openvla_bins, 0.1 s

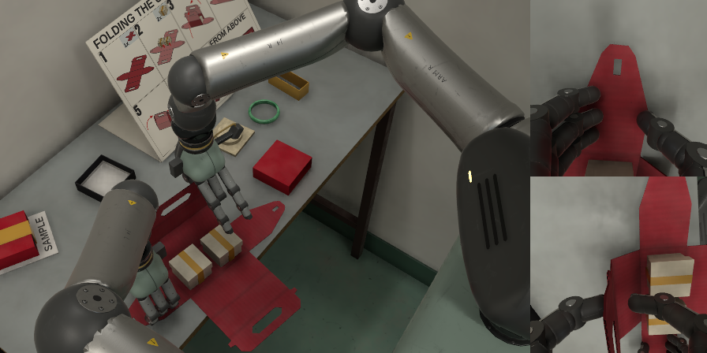R -119 29 1220, -1 61 79, 68 58 -44, 16, tips 0 -18 130, 23 102 130, 0 16 131, -23 102 130. L -212 224 1180, 1 61 79, -69 -57 44, 32, tips 0 27 145, 23 -26 146, 0 -23 146, -23 -26 147. Base. Camera 1089, 0 -61 -79

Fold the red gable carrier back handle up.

128 128 128 128 128 128 28 128 128 128 128 128 128 128 128 128 128 128 128 128 128 128 128 128 128 65 128 128 128 128 128 128 128 127 128 128 128 128 128 128 128
